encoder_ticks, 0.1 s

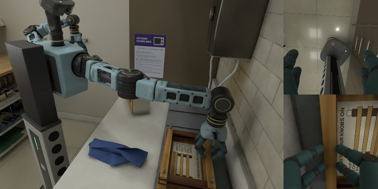R joints 78 106 -83 40 -84 89 0, 123 -796 74, 0 1 -100, -41 91 1, 18, tips 18 -19 130, 19 16 129, -19 17 130, -19 -17 130. L joints 128 75 -96 130 -62 107 -3, 322 259 222, 0 0 -100, 48 -88 0, 112, tips 19 66 131, 19 -66 131, -19 -66 131, -19 66 131. Torso joints 695. Base. Camera -436 -918 563, 71 55 -45, 62 -78 2
2931,3254,1100,2502,1096,3066,2046,18,18,-19,130,19,16,129,-19,17,130,-19,-17,130,3499,2898,960,3522,1343,3264,2015,112,19,66,131,19,-66,131,-19,-66,131,-19,66,131,695,0,0,2048

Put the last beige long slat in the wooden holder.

2914,3283,1153,2559,1075,3095,2078,18,18,-18,129,19,16,129,-19,17,129,-19,-17,129,3499,2899,960,3523,1343,3264,2015,112,19,66,131,19,-66,131,-19,-66,131,-19,66,131,695,0,0,2048
